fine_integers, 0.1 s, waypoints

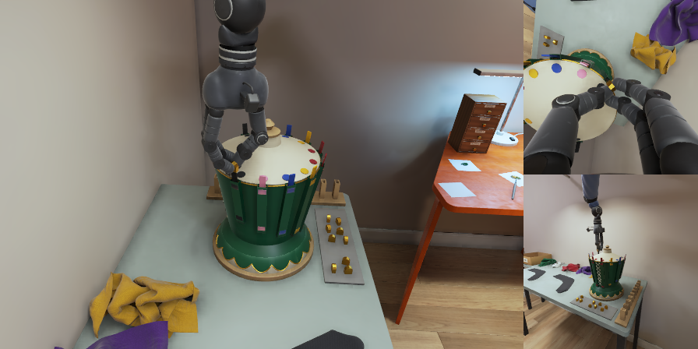R 759 175 301, 6 1 -100, 55 83 4, 0, tips 0 -8 174, 15 12 178, -15 0 173. Base. Camera 371 604 619, 51 -69 -52, -79 -61 3
75890,17544,30127,8915,29530,424,0,0,-760,17435,1517,1157,17766,-1517,9,17344,0,0,0

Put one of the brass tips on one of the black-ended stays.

75732,17421,29527,8959,29571,355,0,0,2059,15789,1517,-2336,15671,-1517,-1813,16238,30,-23,5
